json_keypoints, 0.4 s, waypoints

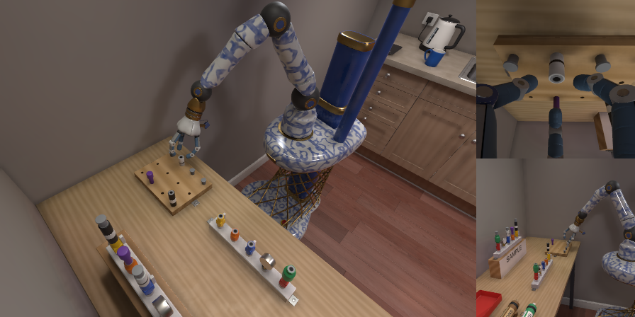R 560 -137 897, 44 7 -90, 29 93 21, 49, tips 0 -33 146, 28 16 147, -28 16 147. Base. Camera 833 536 1587, -45 -54 -71, -81 59 7
{"arm": {"points": [507.5, -144.6, 1004.0, 550.2, -168.9, 889.2, 570.4, -104.5, 903.9], "thumb": [0.0, -32.7, 146.2], "index": [28.1, 16.2, 146.6], "middle": [-28.2, 16.0, 146.8]}, "base": [0.0, 0.0, 0.000]}

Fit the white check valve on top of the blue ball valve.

{"arm": {"points": [507.9, -143.9, 974.8, 552.7, -160.9, 861.5, 568.4, -111.0, 872.9], "thumb": [0.0, -25.5, 147.2], "index": [20.8, 12.2, 146.6], "middle": [-19.7, 11.6, 146.8]}, "base": [-0.1, -0.2, 0.000]}
